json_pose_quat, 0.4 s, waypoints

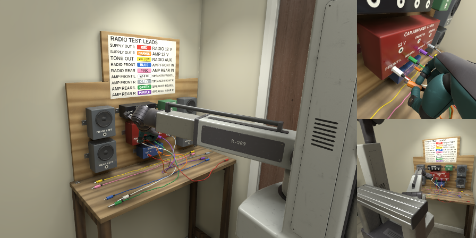R 751 223 1029, 38 15 -91, 46 -89 5, 0, tips 18 38 105, 19 57 103, 7 32 70, -8 29 63, -17 31 56. Base. Camera -273 644 1419, 83 -50 -24, -51 -86 2
{"arm": {"position": [0.751, 0.223, 1.029], "rotation": [0.025, -0.949, -0.238, -0.207], "gripper": 0.000, "thumb": [0.018, 0.038, 0.105], "index": [0.019, 0.057, 0.103], "middle": [0.007, 0.032, 0.070], "ring": [-0.008, 0.029, 0.063], "little": [-0.017, 0.031, 0.056]}, "base": [0.000, 0.000, 0.000]}

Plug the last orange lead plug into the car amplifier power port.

{"arm": {"position": [0.786, 0.194, 1.045], "rotation": [-0.016, -0.969, -0.125, -0.212], "thumb": [0.022, 0.064, 0.083], "index": [0.025, 0.035, 0.083], "middle": [0.007, 0.032, 0.069]}}
